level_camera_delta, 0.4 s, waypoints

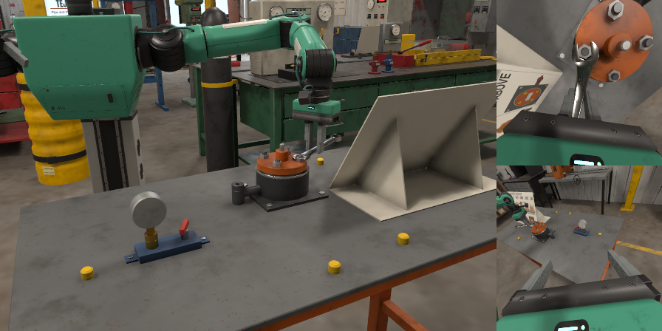R -543 90 903, 75 53 -40, -50 4 -87, 110. L 163 323 1003, 0 100 -1, -80 0 61, 20. Base. Camera 426, -1 35 94, 100 2 0

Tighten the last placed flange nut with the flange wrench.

R500500500500500500500 L518500483500537499480 B500500500
